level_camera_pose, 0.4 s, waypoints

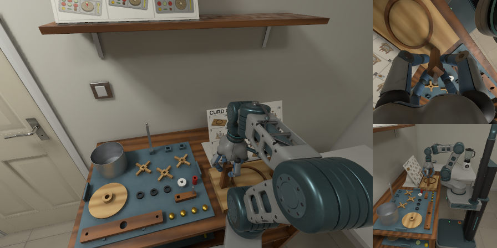R 165 540 412, 0 100 0, -98 0 -20, 41, tips 0 -30 157, 29 0 158, 0 30 157, -30 0 157. Base. Head -13 38. Camera 708, 0 62 79, 100 0 0
R541635353500600500402500480041t500500500i500500500m500500500r500500500 B500500500 E500500

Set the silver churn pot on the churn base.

R541628353500600500402500480102t500468500i536500499m500536500r464500500 E501500
